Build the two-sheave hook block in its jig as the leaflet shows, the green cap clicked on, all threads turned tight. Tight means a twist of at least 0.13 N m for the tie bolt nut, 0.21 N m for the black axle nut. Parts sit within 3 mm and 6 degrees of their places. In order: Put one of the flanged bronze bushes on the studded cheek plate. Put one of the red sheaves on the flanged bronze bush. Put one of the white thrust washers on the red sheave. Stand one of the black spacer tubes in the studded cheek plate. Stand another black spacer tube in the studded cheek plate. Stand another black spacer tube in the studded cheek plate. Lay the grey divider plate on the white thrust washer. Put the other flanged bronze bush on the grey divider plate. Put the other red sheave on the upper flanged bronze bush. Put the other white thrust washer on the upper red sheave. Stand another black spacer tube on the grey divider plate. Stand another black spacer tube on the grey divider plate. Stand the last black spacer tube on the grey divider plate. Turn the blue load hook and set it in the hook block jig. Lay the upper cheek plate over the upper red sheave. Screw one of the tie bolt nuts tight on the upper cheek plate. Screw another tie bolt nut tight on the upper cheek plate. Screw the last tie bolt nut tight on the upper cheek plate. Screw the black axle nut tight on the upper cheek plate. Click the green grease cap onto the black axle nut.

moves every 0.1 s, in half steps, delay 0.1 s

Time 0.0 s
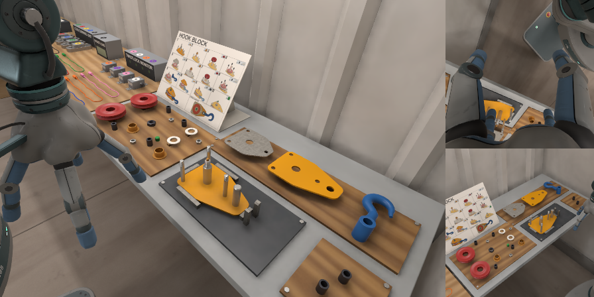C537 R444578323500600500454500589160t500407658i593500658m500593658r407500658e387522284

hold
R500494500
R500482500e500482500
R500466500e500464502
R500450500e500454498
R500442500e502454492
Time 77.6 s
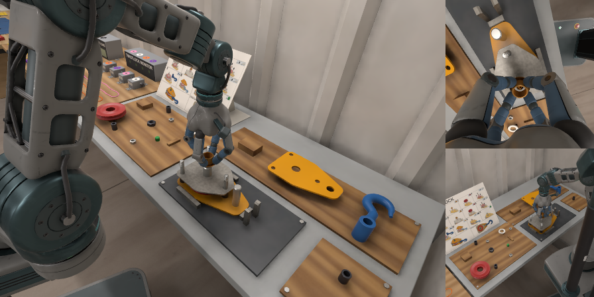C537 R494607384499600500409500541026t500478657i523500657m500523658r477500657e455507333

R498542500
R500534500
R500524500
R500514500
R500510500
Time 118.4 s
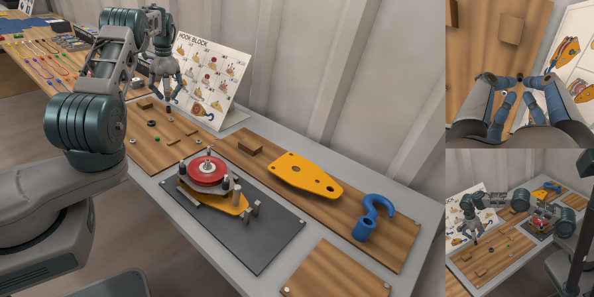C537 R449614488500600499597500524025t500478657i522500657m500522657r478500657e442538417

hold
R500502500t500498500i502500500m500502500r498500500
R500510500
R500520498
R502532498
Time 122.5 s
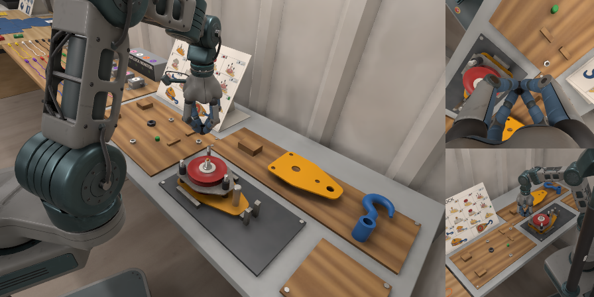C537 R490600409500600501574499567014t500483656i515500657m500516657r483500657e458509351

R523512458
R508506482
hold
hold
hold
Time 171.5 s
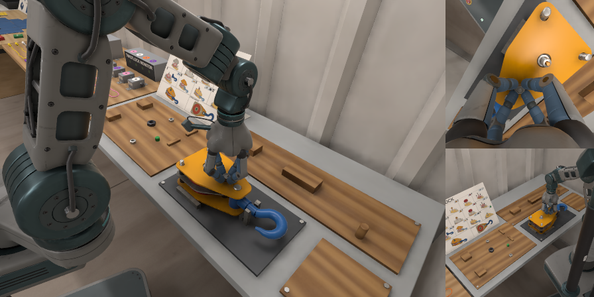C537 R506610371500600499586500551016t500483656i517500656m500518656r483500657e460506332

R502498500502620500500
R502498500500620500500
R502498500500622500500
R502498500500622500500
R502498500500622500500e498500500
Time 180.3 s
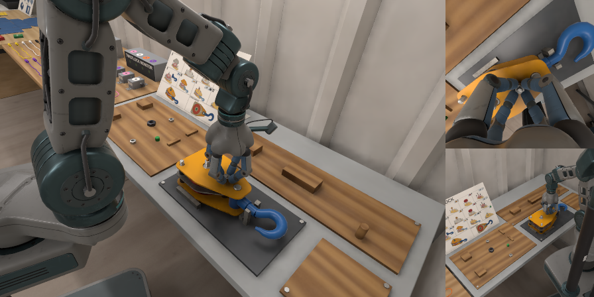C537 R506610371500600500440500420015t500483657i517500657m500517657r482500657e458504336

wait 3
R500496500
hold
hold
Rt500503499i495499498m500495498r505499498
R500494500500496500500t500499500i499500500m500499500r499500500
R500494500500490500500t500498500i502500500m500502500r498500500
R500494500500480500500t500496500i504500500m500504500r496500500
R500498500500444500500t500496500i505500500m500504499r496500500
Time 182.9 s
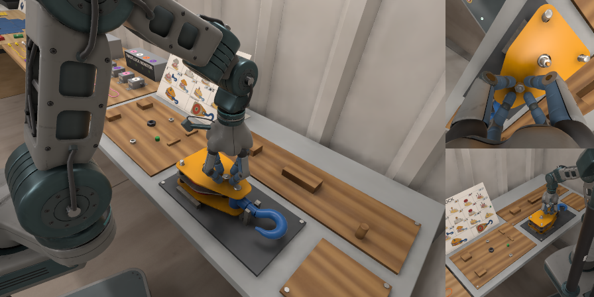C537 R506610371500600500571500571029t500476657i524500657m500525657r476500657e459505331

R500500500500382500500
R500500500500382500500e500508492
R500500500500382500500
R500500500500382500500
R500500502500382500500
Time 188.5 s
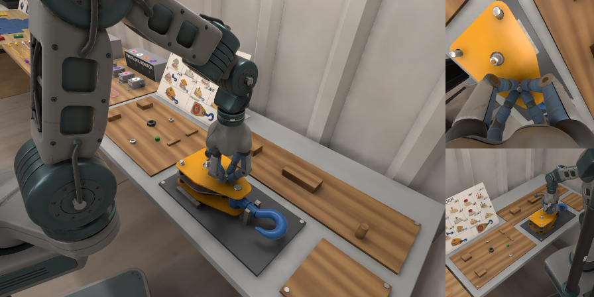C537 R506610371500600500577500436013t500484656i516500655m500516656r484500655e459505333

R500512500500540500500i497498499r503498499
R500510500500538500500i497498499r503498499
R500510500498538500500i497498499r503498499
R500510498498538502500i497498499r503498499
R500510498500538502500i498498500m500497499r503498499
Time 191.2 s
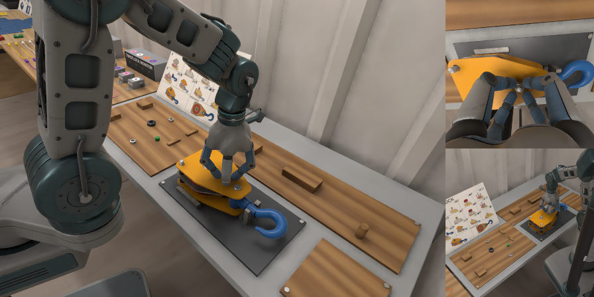C537 R506610371500600500500500400024t500479655i521500656m500522656r478500657e458504335

R500500498500386500500t500497502
R500500500500384500500t500497501r498500500
R500500502500384500500
R498502502500386500500i501500500m500501500r499500500
R500502500500386500500
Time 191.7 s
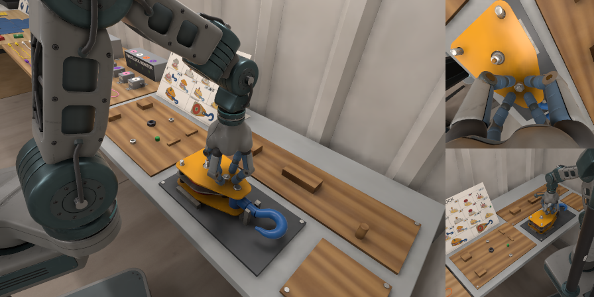C537 R506610371500600500587500450032t500474657i525500657m500525657r475500657e459505333

R500502500500386500500e504508492
R500502500500410500500
R500502498500454502500
hold
hold
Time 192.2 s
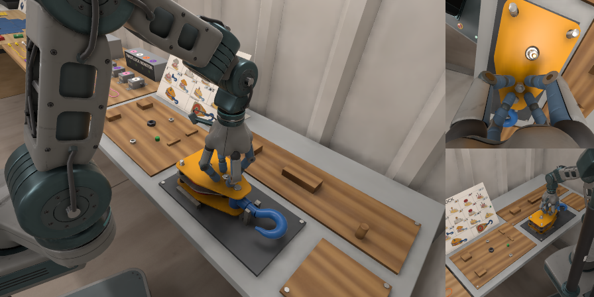C537 R506610371500600500595500530033t500474657i526500657m500526657r475500657e459506332

hold
Rt500505500i495500500m500491500r504500500
hold
Rt500505500m500495500r505500500
Rt500505500i495500500m500496500r505500500
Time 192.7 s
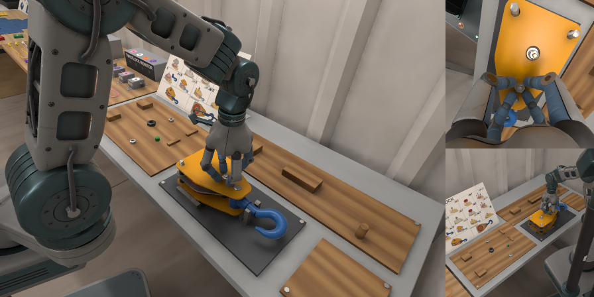C537 R506610371500600500595500530022t500478657i522500657m500519657r478500657e460506332

Rt500505500i495500500r504500500
Rt500501500i499500500m500498500r501500500
Rt500503498i495500497m500494497r505500497
Rt500506496i491500495m500489494r509500495
Ri490500495
Rt500504498i493500497m500492496r506500498
Ri494500497m500493497r505500498
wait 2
R500502500500506500500t500507497i488500494m500487493r511500495
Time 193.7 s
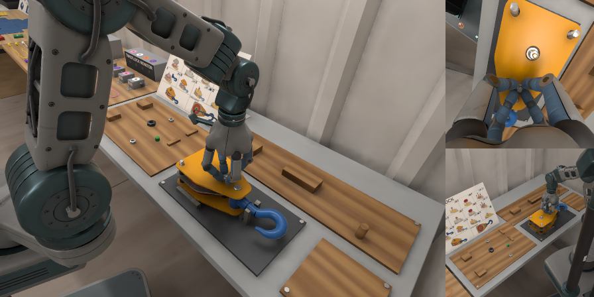C537 R506610371500600500595500530015t500483656i518500656m500517657r483500656e460506332

R500506500500514500500t500512494i481500489m500479488r518500490
R500508500500522500500t500513493i480500488r519500489
R498508500500528500500t500515492i478500487m500476485r521500487
R498508500498532500500t500516491i475500485m500473483r524500485
R500508500498532500500t500518490i473500483m500470480r526500483
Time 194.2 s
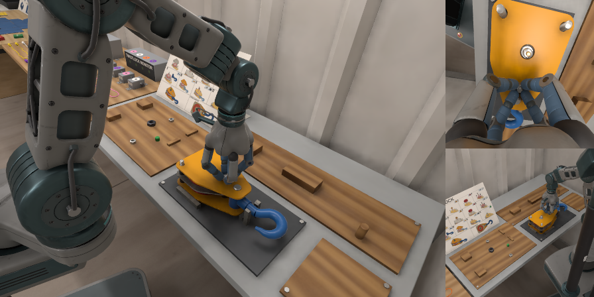C537 R506610371500600500599500513013t500484656i517500655m500516656r484500655e460506332

R500508500500532500500
R500508498500534500500
R498512498500536500500t500514492i481500488m500476484r519500488
R498514498500538502500i480500487r520500487
R498514498500538502500t500513492i479500486m500477484r521500486
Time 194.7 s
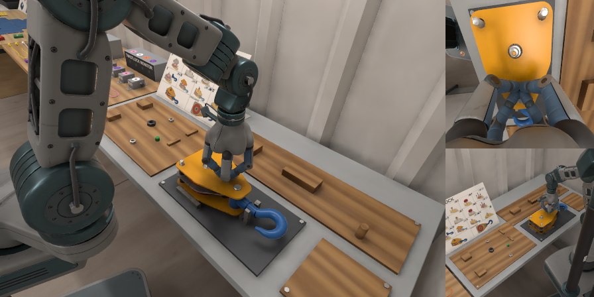C537 R506610371501600500599499483004t500488654i511500653m500510654r489500653e459505332

R498514498498538502500
R498514498498540500500
R498514498500540500500
R498514498500540502500
R498512498500538502500
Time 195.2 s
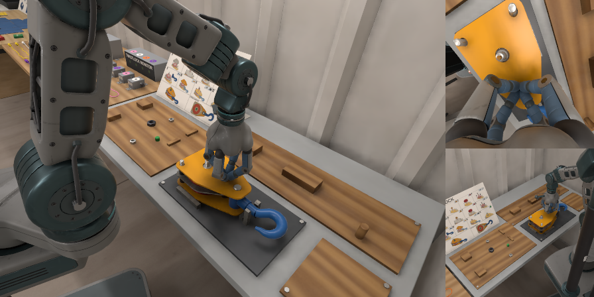C537 R506610371501600500587500451004t500488654i511500653m500510654r489500653e459505333

R498512498500530502500
R498514498500520500500
R498514500498516502500
R498514500498514502500
R498514500498514502500
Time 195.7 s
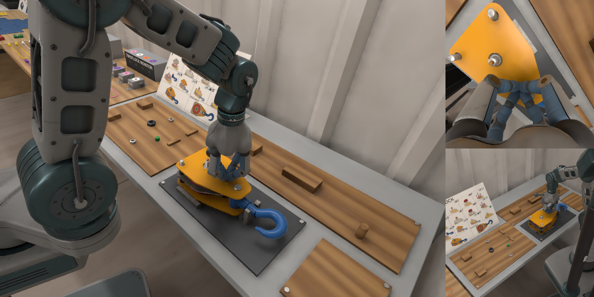C537 R506610371500600500575500434004t500487654i511500653m500510654r489500653e459505333

R498514500500514500500
R498514500500514502500
R498514500500514502500
R498514500500514502500
R498514500500514500500
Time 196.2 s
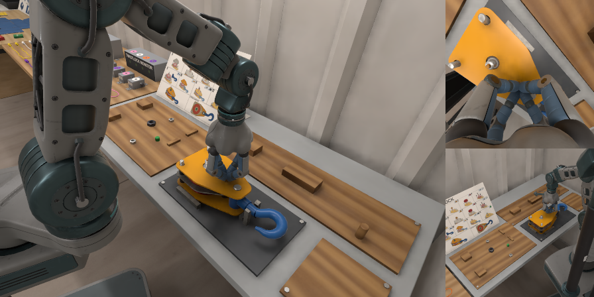C537 R506610371500600500567500426004t500487654i510500653m500511654r489500653e459505334

R496514500498514500500e506504498
R496514500498514502500e508504500
R498514500500514502500
R498514500500516502500
R498514500500516502500
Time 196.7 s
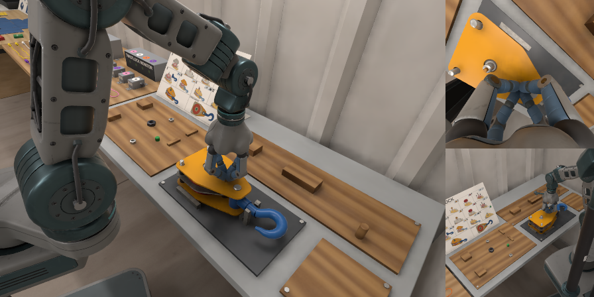C537 R506610371501600500558500419004t500487653i510500653m500511654r489500653e459505333

R498514500500514502500
R502500500500498500500
hold
hold
hold
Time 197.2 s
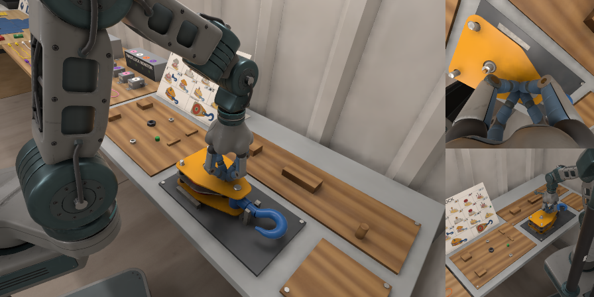C537 R506610371500600500556500417004t500487654i510500653m500511654r489500653e459505333

hold
R500498502i480500487m500477485r520500487
R500496502t500506496i489500493m500487491r511500493
R500494500t500495501i505500501m500504500r496500501
R500492500t500487503i515500504m500515503r485500504
R500492500t500486504i517500505m500516504r484500504
R500492502t500491503i512500504r488500504
R494474506500496500500m500505502
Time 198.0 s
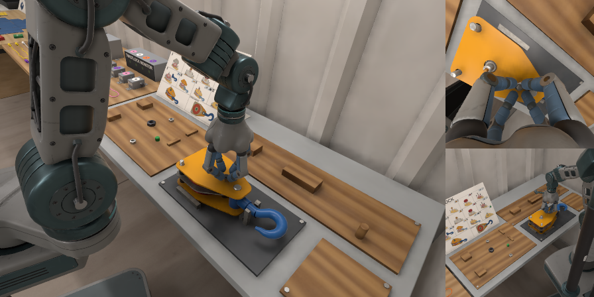C537 R506608371501600500556500417025t500477656i521500656m500521656r479500656e458504333

R482454512500486500500
R458448531500462500500
R433454553500434500500
R417468567498410500500
R411480571498394500500
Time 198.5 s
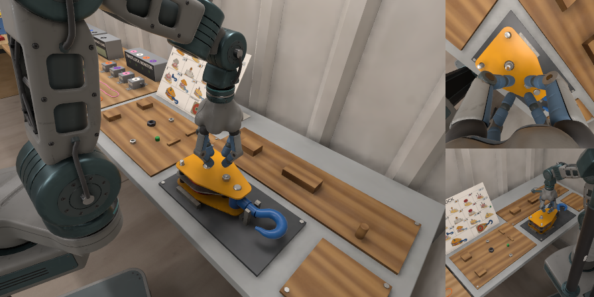C537 R498598377501600501576500435033t500474657i526500658m500526658r474500658e451502330

R409492571498388502500
R409498571500388502500
R409504571500390502500
R409508571500388502500
R409514573500388502500
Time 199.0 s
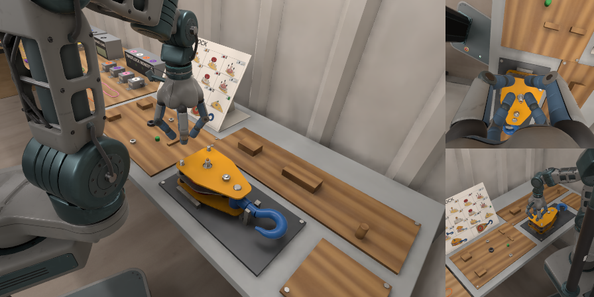C537 R474596396501600500596499529033t500474657i526500658m500526658r474500658e447502335

R411516573500388502500
R411520571500390500500
R411526569500390500500
R411532569500388500500
R413536569500388502500
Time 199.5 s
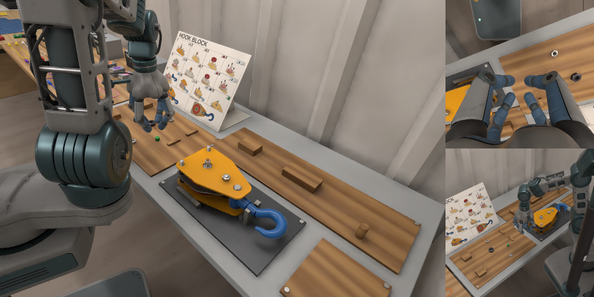C537 R450600415500600499525500597033t500474657i526500658m500526658r474500658e445503351

R417546565500394502500
R423556561502404500500e473528576
R443562545502434500500e475528568
R466558524502466500500e481522550
R486536512502488500500
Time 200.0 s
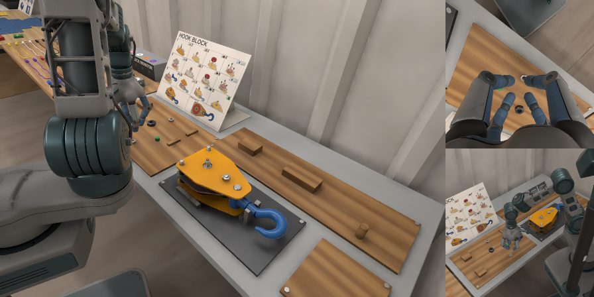C537 R429613431501600499441501581033t500474657i526500658m500526658r474500658e439508372

hold
hold
hold
R502504498500508502500i499500500m500498500r502500500
R502508498500516502500t500501500m500499500r501500500
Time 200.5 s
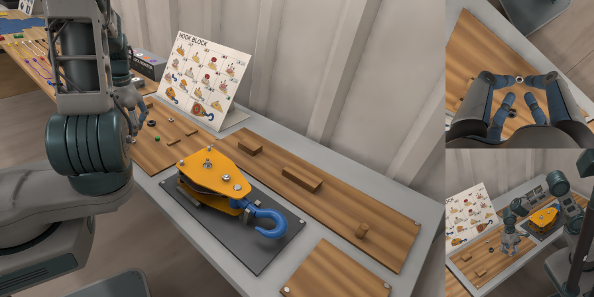C537 R427618432501600500437500578033t500474657i526500658m500526658r474500658e438510375

R504512500500518502500
R502514500500518500500
R502524500
R500532500500504500500
R500534500
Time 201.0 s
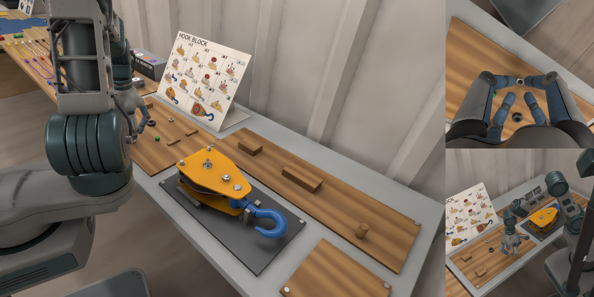C537 R428622432500600500448500585031t500475657i525500658m500525658r475500658e438511377

R500532498
R500522498
R500514500
R500506500
hold
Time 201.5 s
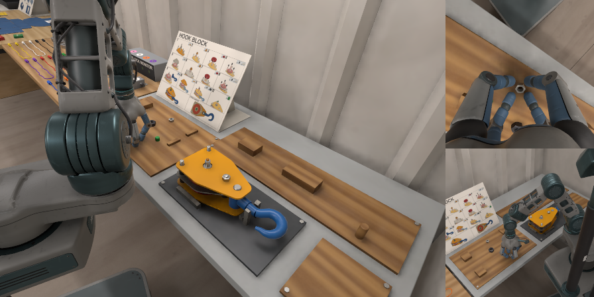C537 R428629432500600500448500586031t500475657i525500658m500525658r475500658e437513381

hold
Rt500505500i495500500m500495500r505500500
hold
Rt500505500i495500500m500494500r505500500
Rt500505500i495500500m500494500r505500500
Rt500505500i495500500m500494500r505500500
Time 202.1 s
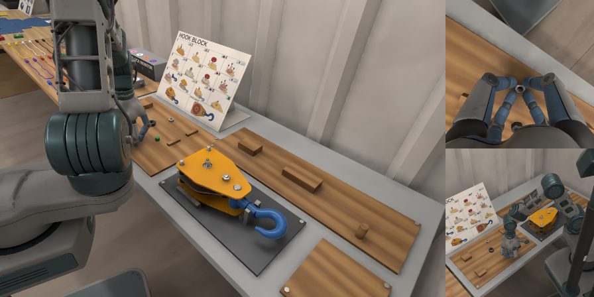C537 R428629432500600500448500586022t500479657i521500658m500521658r479500658e437513381

Rt500505500i495500500m500494500r505500500
Rt500502499i497500498m500497498r503500498
Rt500504497i493500496m500492496r507500496
Rt500507495i488500493m500488493r512500493
Rt500508496i488500494m500487493r512500494
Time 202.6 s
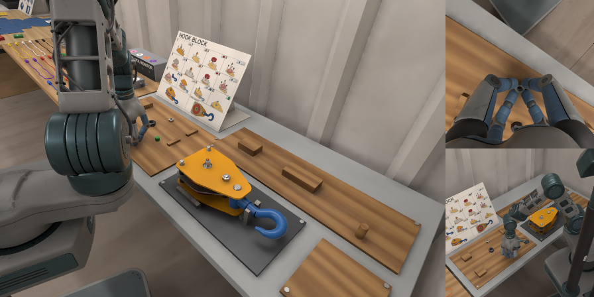C537 R428629432499600500448499586016t500482658i518500658m500518658r482500658e437513381

R504492494498498500500
R510474488498496500500t500507497m500488494
R528454472500480500500
R551442451500454500500
R569438431500430500500
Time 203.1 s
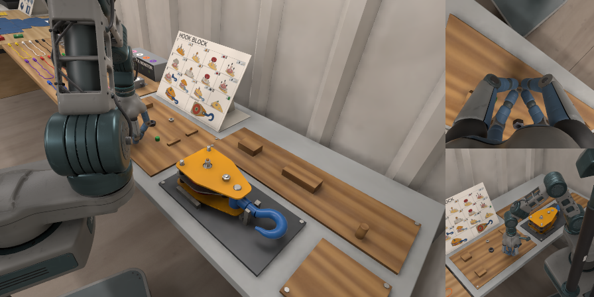C537 R431624429500600500443500582015t500483657i517500657m500517657r483500657e439511376

R579440423500416500500
R583444419500408500500
R585448417500406500500
R587452413498406500500
R589458413498406500500
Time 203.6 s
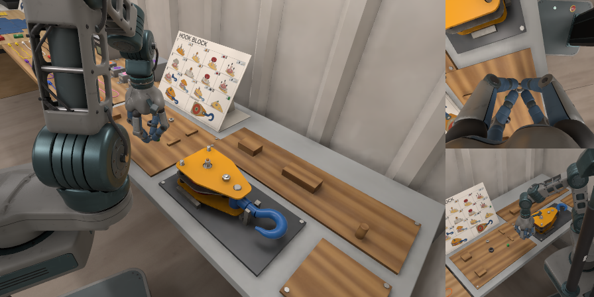C537 R451609410499600500402499521015t500483657i517500657m500517657r483500657e446504349

R587466415500410500500
R585476417500418498500
R571494429500436498500
R549516453498462500500
R526522476498484500500
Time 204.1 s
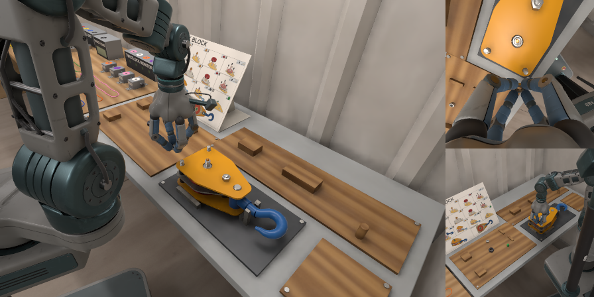C537 R473601388499600500414500449015t500483657i517500657m500517657r483500657e447502330

R510514492
R500502498500498498500
hold
R500500502
hold
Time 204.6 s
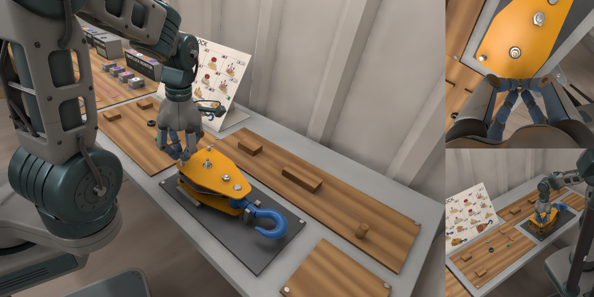C537 R476604385499600500418499442015t500483657i517500657m500517657r483500657e448502330

R500502500
R500506498
R500510498
R500514498
R500516498
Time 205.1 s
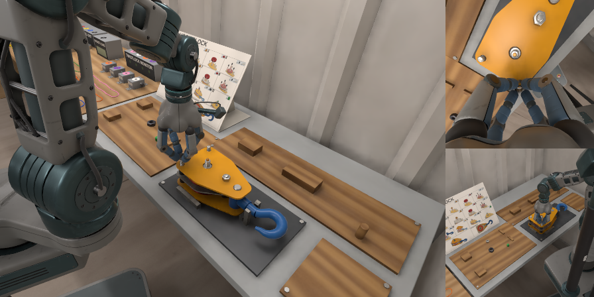C537 R476605384500600500418499442015t500483657i517500657m500517657r483500657e448502330

R500514500
R500510500
R502508500
R502506500500526500500
R502502500500572500500
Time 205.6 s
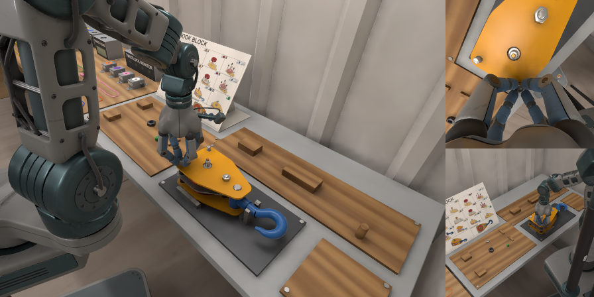C537 R476609384499600499418499442015t500483657i517500657m500517657r483500657e449503332

R502502500500606500500
R502502500500618500500
R502502500500620500500
R502502500500620500500
R500502500500620500500
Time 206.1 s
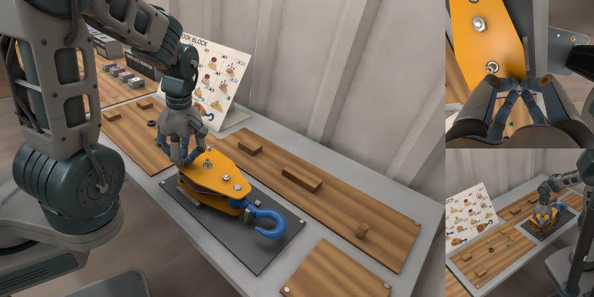C537 R476609384499600500403499525015t500483657i517500657m500517657r483500657e449502332

R502502500500620500500e504502500
R502502502498620500500
R502502500500620500500
R502502502500620500500
R502502500500620500500
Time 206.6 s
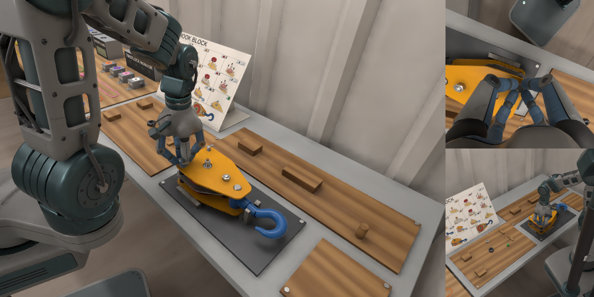C537 R476609384500600500476500597015t500483657i517500657m500517657r483500657e449502332

R502502502500618500500
R502502502500618500500
R502502502500620500500
R502502502500620500500
R502502502500620500500
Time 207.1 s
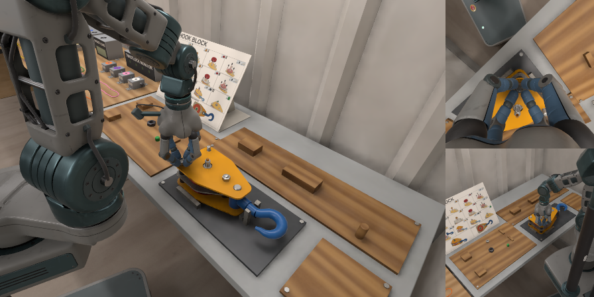C537 R476609384500600500574500567015t500483657i517500657m500517657r483500657e448502333

R502502502500620500500
R502502502500620498500e500502500
R502502502500618498500
R502502500500618500500
R502502502500620500500
